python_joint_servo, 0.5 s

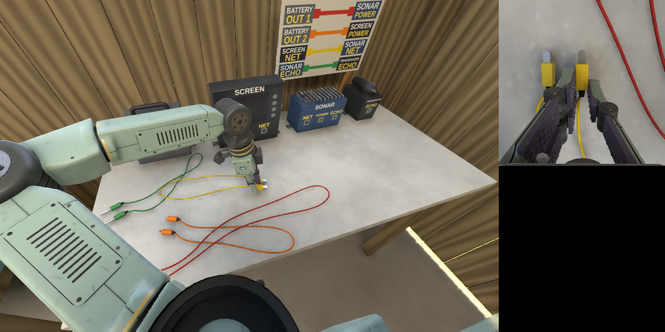R joints -49 107 87 124 67 73 -141, 588 -148 841, -8 -20 -98, -93 36 0, 12. Torso joints 591. Base. Head -17 47. Camera 232 -24 1321, 66 -20 -73, -30 -95 0
arm.servo_j([-0.857, 1.868, 1.523, 2.163, 1.161, 1.273, -2.468])
arm.gripper.move(0.012)
torso.move(0.591)
base.move(0.000, 0.000, 0.000)
head.move(-0.301, 0.812)

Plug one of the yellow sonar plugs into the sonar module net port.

arm.servo_j([-0.862, 1.887, 1.484, 2.149, 1.121, 1.299, -2.459])
arm.gripper.move(0.000)
